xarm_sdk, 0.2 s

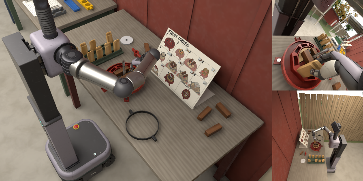R 401 -212 160, -2 2 -100, -30 95 2, 11, tips 13 28 105, 20 51 105, 5 52 105, -8 37 47. Base. Camera -222 -1059 1245, 38 52 -77, 81 -59 0
arm.set_servo_cartesian([400.8, -211.9, 159.6, 178.6, -0.5, -162.6])
arm.set_gripper_position(114)
arm.move_thumb(12.5, 28.1, 104.5)
arm.move_index(19.8, 51.2, 105.3)
arm.move_middle(5.3, 51.7, 104.9)
arm.move_ring(-8.4, 36.6, 46.6)
base.move(0.0, 0.0, 0.0)

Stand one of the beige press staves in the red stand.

arm.set_servo_cartesian([401.1, -211.5, 154.0, 178.7, -0.5, -162.7])
arm.set_gripper_position(0)
arm.move_thumb(14.6, 45.6, 97.9)
arm.move_index(18.3, 41.5, 101.7)
arm.move_middle(4.5, 43.4, 102.1)
arm.move_ring(-8.4, 36.1, 47.0)
